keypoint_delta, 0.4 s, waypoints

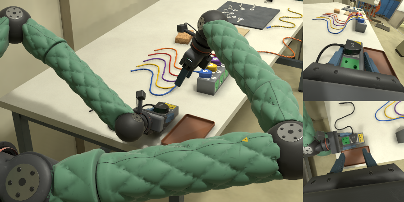R 92 688 1270, -37 91 21, 49 0 87, 54. L 26 839 1300, 47 31 83, 87 1 -50, 60. Camera 891, -1 52 85, 100 1 0

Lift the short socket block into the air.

R458523528501499501501499501 L500450500492500505509500495
